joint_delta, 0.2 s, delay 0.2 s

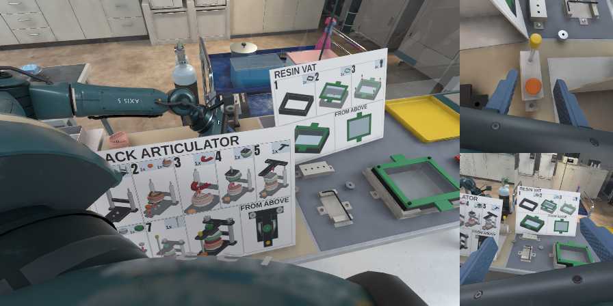R joints -49 48 81 144 -47 55 -54, 289 -279 1264, 67 72 -18, 73 -59 35, 110. L joints 58 73 -79 105 -73 37 -47, 467 252 964, 34 -61 -72, -87 -49 0, 48. Torso joints 485. Base. Head 33 47. Camera 96 43 1412, 57 37 -74, 55 -84 0

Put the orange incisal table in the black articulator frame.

R500500500500500500500500 L488491497491498486492500 B500500500 E499500
